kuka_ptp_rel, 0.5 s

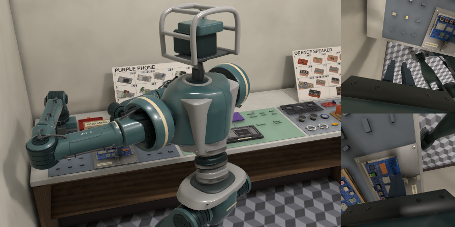R joints 68 0 -88 86 -113 90 26, 376 91 28, 1 0 -100, -87 49 -1, 0. L joints 80 72 -77 114 89 -95 12, 397 331 156, -1 0 -100, -50 -87 0, 18. Torso joints 385. Base. Camera -716 888 953, 61 -63 -48, -71 -70 1

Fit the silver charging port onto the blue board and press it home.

R: PTP_REL {A1 1.04, A2 0.18, A3 0.76, A4 1.32, A5 0.81, A6 1.25, A7 0.70}
R: GRIP(12.0)
L: PTP_REL {A1 0.00, A2 0.13, A3 0.01, A4 0.33, A5 -0.04, A6 0.04, A7 0.20}
